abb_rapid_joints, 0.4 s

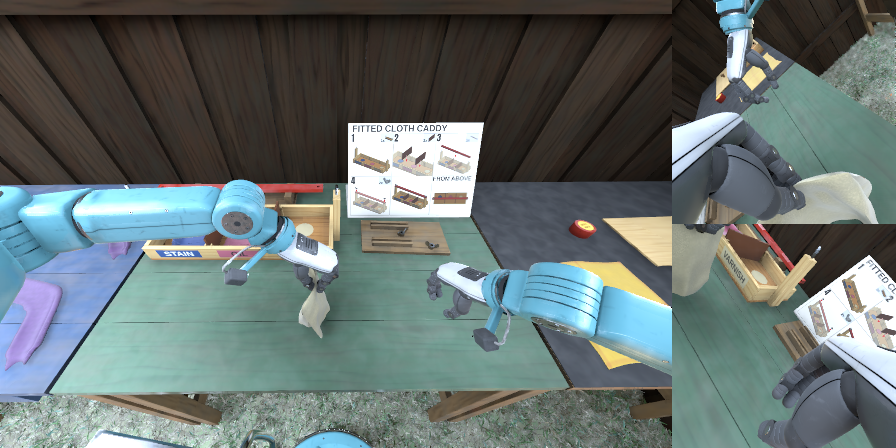R joints 55 60 -69 134 39 -66 47, 405 -172 912, 0 0 -100, 88 47 0, 25, tips 15 27 125, 21 66 125, 4 67 125. L joints 83 47 -90 120 83 -50 -9, 391 81 943, 0 0 -100, -17 99 0, 1, tips 14 -35 125, 20 -50 125, 5 -51 126. Torso joints 317. Base. Head 8 45. Camera 145 11 1375, 70 10 -71, 14 -99 0
T_ROB_R: MoveAbsJ [55.3,59.6,-68.8,134.1,39.0,-65.8,47.0], vmax, fine, tool0;
T_ROB_R: g_MoveTo 25.2;
T_ROB_R: Set_thumb [15.4,26.7,124.6];
T_ROB_R: Set_index [20.6,66.4,125.2];
T_ROB_R: Set_middle [4.4,67.4,125.2];
T_ROB_L: MoveAbsJ [83.3,47.5,-89.9,120.1,82.9,-49.6,-9.5], vmax, fine, tool0;
T_ROB_L: g_MoveTo 0.6;
T_ROB_L: Set_thumb [14.0,-34.6,125.4];
T_ROB_L: Set_index [20.4,-49.7,125.4];
T_ROB_L: Set_middle [4.6,-50.7,125.7];
Set_torso [316.8];
Set_base [0.0,0.0,0.0];
Set_head [7.9,45.2];

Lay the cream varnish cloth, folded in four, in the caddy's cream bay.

T_ROB_R: g_MoveTo 25.1;
T_ROB_R: Set_thumb [15.3,26.8,124.6];
T_ROB_R: Set_middle [4.4,67.3,125.2];
T_ROB_L: MoveAbsJ [80.8,51.5,-88.5,125.9,59.3,-53.3,27.9], vmax, fine, tool0;
T_ROB_L: g_MoveTo 0.4;
T_ROB_L: Set_thumb [16.7,-52.6,119.5];
T_ROB_L: Set_index [19.7,-39.2,121.2];
T_ROB_L: Set_middle [4.1,-46.3,122.8];
Set_base [0.0,0.2,0.0];
Set_head [7.7,45.2];
